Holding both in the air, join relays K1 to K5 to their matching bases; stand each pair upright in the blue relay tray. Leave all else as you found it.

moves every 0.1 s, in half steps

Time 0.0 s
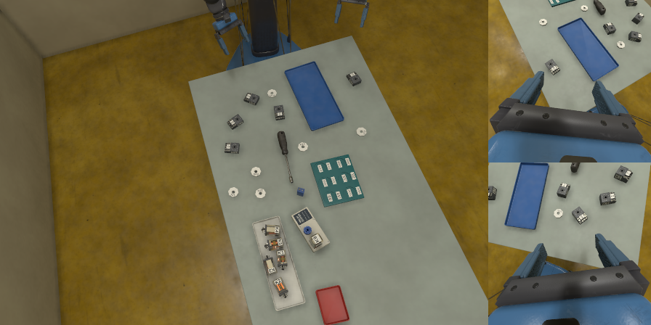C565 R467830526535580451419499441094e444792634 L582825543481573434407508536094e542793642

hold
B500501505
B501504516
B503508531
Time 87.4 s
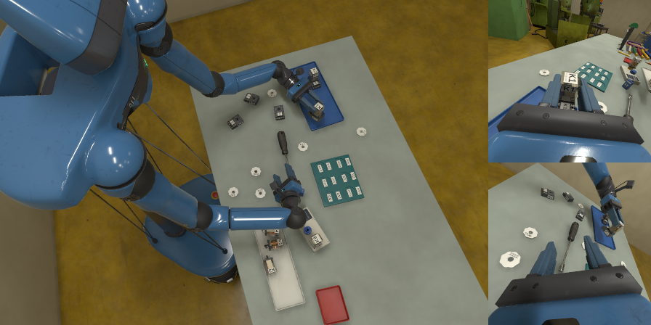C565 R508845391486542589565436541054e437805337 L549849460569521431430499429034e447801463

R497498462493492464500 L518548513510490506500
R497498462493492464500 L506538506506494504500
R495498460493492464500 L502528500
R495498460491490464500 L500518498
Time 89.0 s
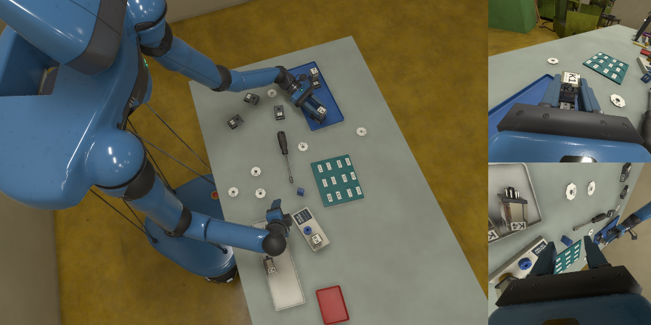C565 R505846354511572569464438570054e421807336 L551859462572526436433500426034e453798466

R494506456483480475500
R494506456481478477500
R494508456481476477500
R494508454481476477500
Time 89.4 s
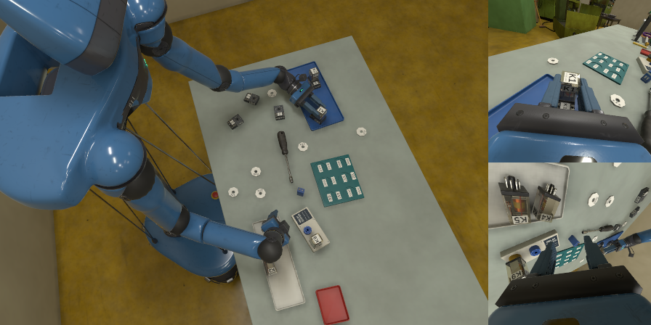C565 R504848344515578561442457569054e420807336 L551859462572526436433500426034e453798466

R494508454481474479500
R492508454481474481500
R492508454479474483500
R492508454479472485500
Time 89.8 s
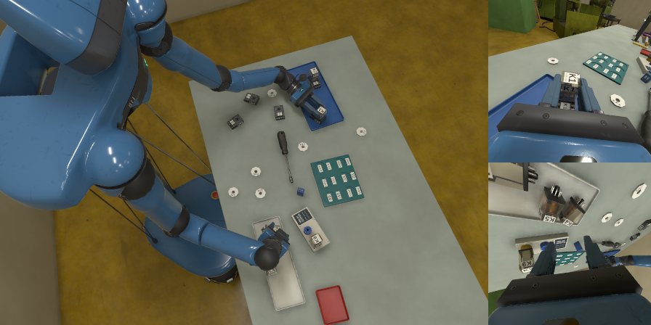C565 R502850334516584553423477560054e420807335 L551859462572526436433500426034e453798466

R494510454481470485500
R492510452482470487500
R490510452482470489500
R490510452482470489500
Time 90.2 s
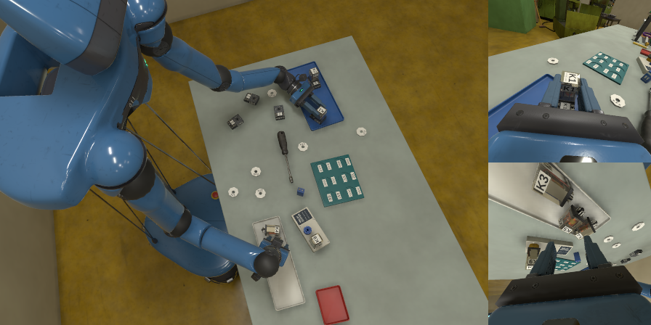C565 R501852323514589544410493542054e422807334 L551859462572526436433500426034e453798466

R492512452482468491500
R492512450482466493500
R490512450484466495500
R488512450486466498500
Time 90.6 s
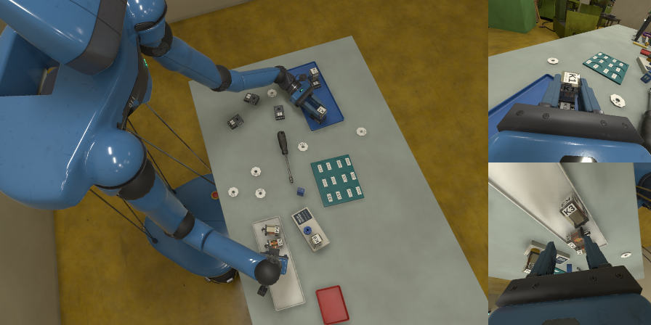C565 R499855313510593535402503518054e425807332 L551859462572526436433500426034e453798466

R490512450486464498500
R490512450488464500500
R488512448490464502500
R488512450492464504500
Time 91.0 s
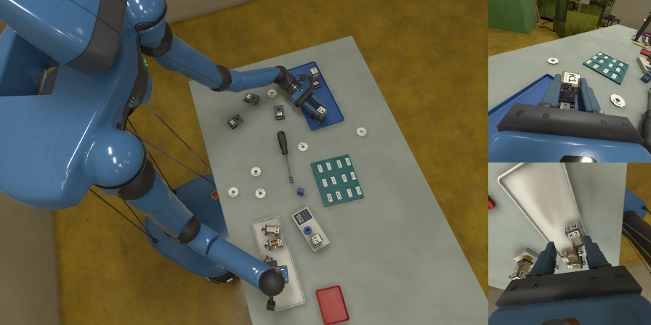C565 R497858301501596529401504490054e430806328 L551859462572526436433500426034e453798466

R490510454494468504500
R491508466496476504500
R493504478498484504500
R498500490
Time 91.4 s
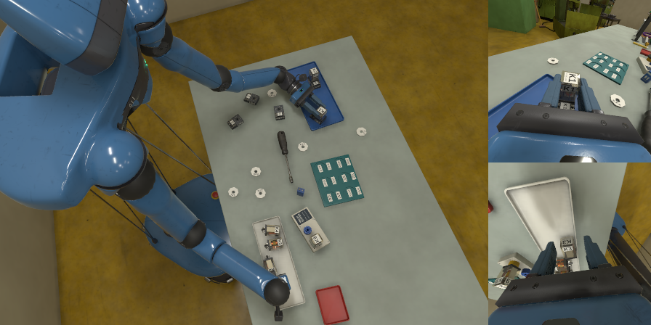C565 R495860293492596525404500470054e434805324 L551859462572526436433500426034e453798466

hold
R498500500
hold
L500498500500500500516
hold
R500500500
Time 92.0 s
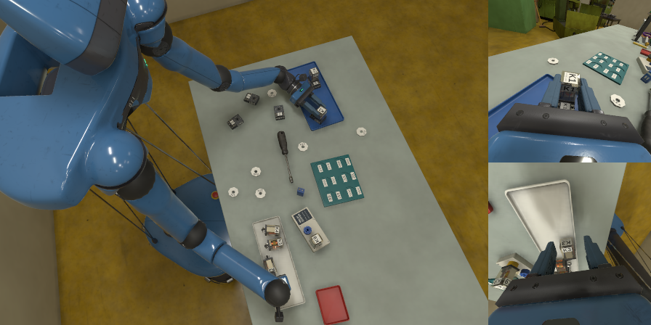C565 R495860293492596525405500470054e434804324 L551859462572526436433500426034e453798466

hold
hold
hold
hold
hold
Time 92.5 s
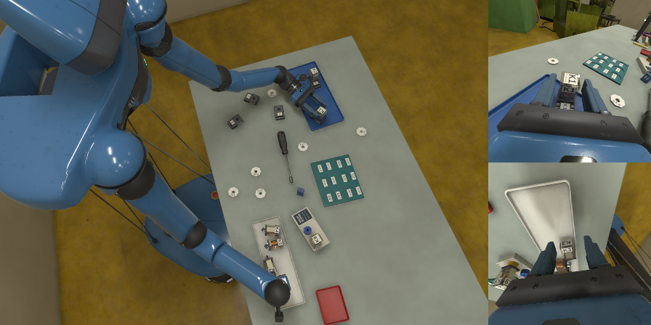C565 R495860293492596525405500470054e434804324 L551859462572526436433500426050e453798466

R500494510 L496492504
R501490522 L488482510500500500514
R501490538 L475466519502504502500
R502492548 L463454527504510502500
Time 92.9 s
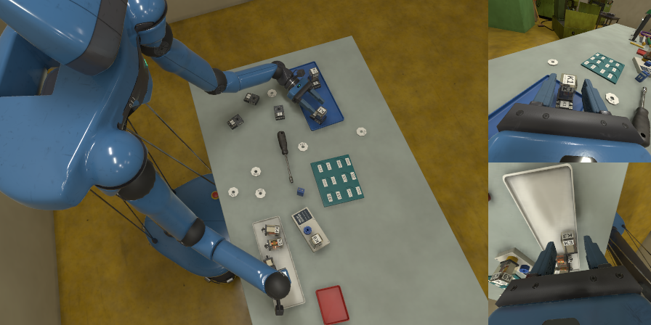C565 R496858299492597525405500470054e433805326 L547854465570528434432501427050e448800464

R499504536 L449464532508520504500
R499512518 L439480532512530506500
R502510506 L435494532514534508500
R502504502 L433502534514534508500
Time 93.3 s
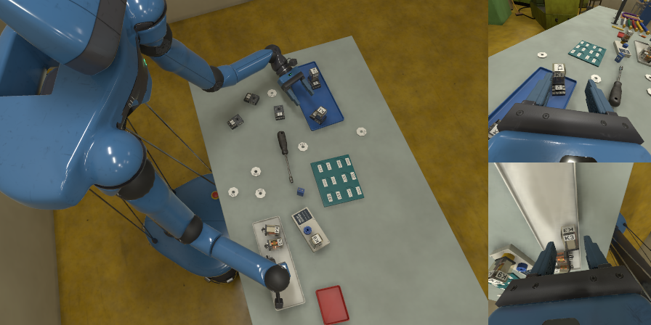C565 R496860303492596525405500470054e431806328 L533850472553538424417503444064e445801467

L431508534514534508500
L431510532514536508500
L429514532514536510500
L429518532514534508500
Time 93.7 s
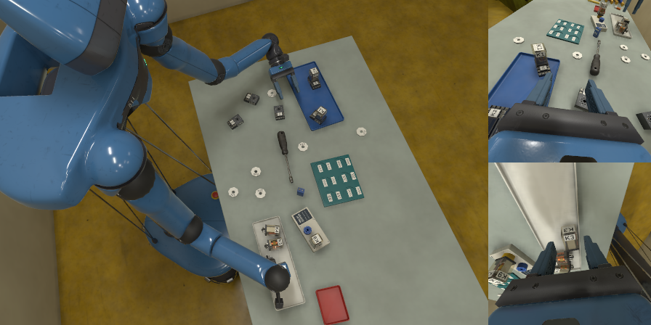C565 R496860303492596525405500470054e431806328 L520852478533547418407503464064e447798473

L433524526514532508500
L443528520512530508500
L462528509510524506500
L480522501506516504500
